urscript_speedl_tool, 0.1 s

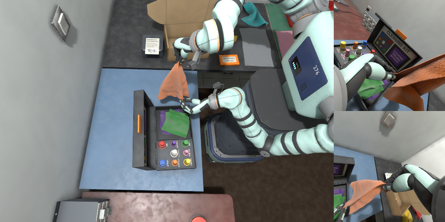R 56 508 404, 0 100 0, -68 0 74, 0, tips 14 36 105, 18 42 106, 4 38 106. L 79 691 338, -76 31 57, 49 -29 82, 0, tips 13 -34 106, 19 -43 106, 6 -41 105. Base. Camera 870, 2 92 39, 100 -2 0

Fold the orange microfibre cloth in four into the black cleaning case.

speedl(in_tool([0.000, 0.000, 0.000, 0.00, 0.00, 0.00]), a=5) # right
rq_move(255) # right
set_thumb([0.000, 0.000, 0.000]) # right
set_index([0.000, 0.000, 0.000]) # right
set_middle([0.000, 0.000, 0.000]) # right
speedl(in_tool([0.000, 0.000, 0.000, 0.00, 0.00, 0.00]), a=5) # left
rq_move(255) # left
set_thumb([0.000, 0.000, 0.000]) # left
set_index([0.000, 0.000, 0.000]) # left
set_middle([0.000, 0.000, 0.000]) # left
set_base([0.000, 0.000, 0.00])
